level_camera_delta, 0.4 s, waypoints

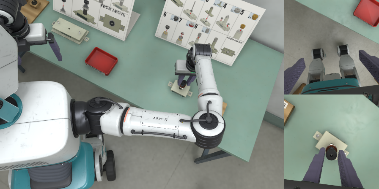R 246 958 418, 0 100 0, -100 0 1, 31. L -319 759 409, 0 100 0, 99 0 14, 128. Base. Camera 1044, 6 94 35, 100 -6 0

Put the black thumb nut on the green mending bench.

R500500500500601500500 L500500500 B500500500
